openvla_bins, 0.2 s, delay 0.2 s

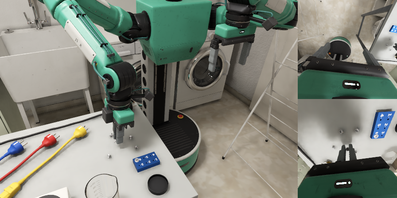R -96 122 657, -9 86 49, 51 46 -72, 11. L 247 -110 654, 0 82 57, -92 23 -33, 110. Camera 507, 0 -82 -57

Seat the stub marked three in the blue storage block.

136 131 117 131 167 116 1 128 128 128 128 128 128 255
